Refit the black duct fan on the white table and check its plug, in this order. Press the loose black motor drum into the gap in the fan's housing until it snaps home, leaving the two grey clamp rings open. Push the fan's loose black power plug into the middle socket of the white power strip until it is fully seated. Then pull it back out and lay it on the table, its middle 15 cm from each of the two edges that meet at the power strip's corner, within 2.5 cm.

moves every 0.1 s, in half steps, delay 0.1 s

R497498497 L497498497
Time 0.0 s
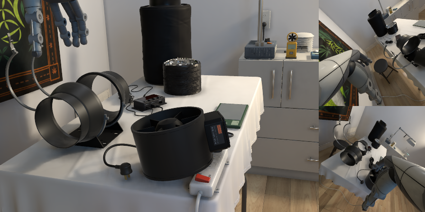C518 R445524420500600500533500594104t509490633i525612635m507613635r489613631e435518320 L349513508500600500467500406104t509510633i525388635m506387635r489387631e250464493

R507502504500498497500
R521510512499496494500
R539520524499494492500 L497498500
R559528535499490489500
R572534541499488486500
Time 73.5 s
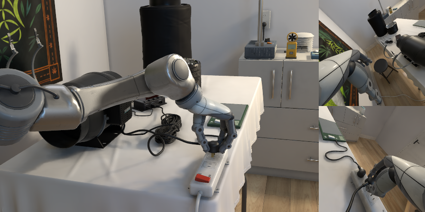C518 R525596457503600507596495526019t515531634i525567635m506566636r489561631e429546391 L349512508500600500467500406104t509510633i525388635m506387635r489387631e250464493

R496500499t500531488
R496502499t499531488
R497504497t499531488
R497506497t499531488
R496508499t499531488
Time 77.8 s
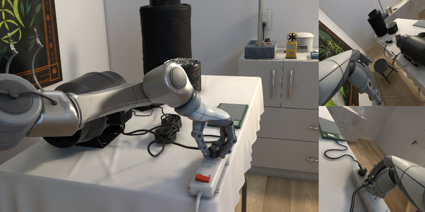C518 R525599457505600508596493526019t515531633i525567635m506565635r489561631e428547391 L349512508500600500467500406104t509510633i525388635m506387635r489387631e250464493

R497508497t498539483i496475489
R496516499t498539483
R496522499t498539483
R497528497t498539483
R497532497t498540483m501487494
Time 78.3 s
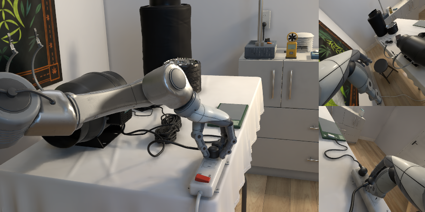C518 R525600457506599509596492526020t515530633i520567635m505565635r489561631e428547392 L348512508500600500467500406104t509510633i525388635m506387635r489387631e250464493

R495532496t505541482i502475490
Rt505541482m500488495
Rt505541482
R498528496t505540482
Rt505540482
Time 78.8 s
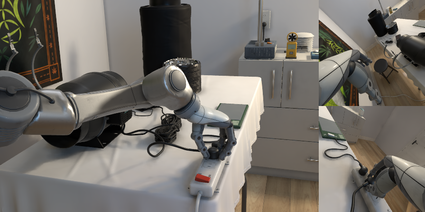C518 R525600457506599509596492526019t515531633i525567636m506565635r489561631e428547393 L348512508500600500467500406104t509510633i525388635m506387635r489387631e251464493

Rt505540482
R500528497499500502500t505540482
R500530497498500506500t505540482
R500530497496500507500t505540482
R498530499495502509500t505540482
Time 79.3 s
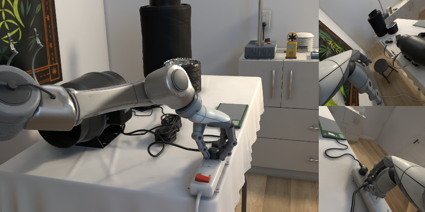C518 R525601457502600508596496526019t515531633i525567636m506565635r489561631e428544396 L348512508500600500467500406104t509510633i525388635m506387635r489387631e251464493

R498530499496502507500t505540482
R497530497498500506500t505540482
Rt505540482i497476490
R495530496499502504500t505540482
Rt505541482
